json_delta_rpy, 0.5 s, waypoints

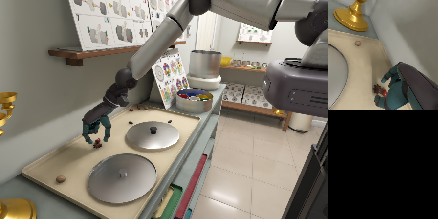R 637 210 33, 0 0 -100, 71 71 0, 21, tips 15 21 124, 15 71 125, 6 44 74, -10 40 66, -21 39 59. Base. Camera 199 620 400, 38 -84 -40, -90 -43 4

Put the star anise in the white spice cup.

{"arm": {"position": {"x": 0.3, "y": 0.1, "z": -15.1}, "rotation": {"roll": -0.1, "pitch": 0.1, "yaw": 0.5}, "grip": 0.24, "thumb": {"thumb_x": 0.0, "thumb_y": -1.0, "thumb_z": 0.0}, "index": {"index_x": 0.0, "index_y": 3.0, "index_z": 0.0}, "middle": {"middle_x": 0.0, "middle_y": 0.0, "middle_z": 1.0}, "ring": {"ring_x": 0.0, "ring_y": 0.0, "ring_z": 1.0}, "little": {"little_x": 0.1, "little_y": 0.8, "little_z": 0.3}}, "base": {"forward": -0.1, "left": -0.1, "turn_left": 0.0}}
